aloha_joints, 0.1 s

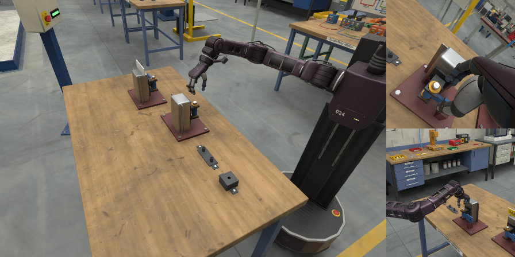R joints 116 80 -99 71 94 -70 3, 491 -517 176, 3 12 -99, 98 -19 1, 40, tips 12 13 105, 20 66 106, 5 66 105, -9 34 55, -18 33 50. Torso joints 591. Base. Camera 1126 95 681, -55 -55 -64, -72 69 3
[2.031, 1.389, -1.729, 1.236, 1.634, -1.220, 0.061, 0.50, 0.012, 0.013, 0.105, 0.020, 0.066, 0.106, 0.005, 0.066, 0.105, -0.009, 0.034, 0.055, -0.018, 0.033, 0.050, 0.591, 0.000, 0.000, 0.000]

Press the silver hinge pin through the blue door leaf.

[2.078, 1.459, -1.697, 1.415, 1.580, -1.294, 0.178, 0.61, 0.012, 0.008, 0.104, 0.020, 0.070, 0.106, 0.005, 0.070, 0.105, -0.009, 0.034, 0.055, -0.018, 0.033, 0.050, 0.591, 0.000, 0.000, 0.000]
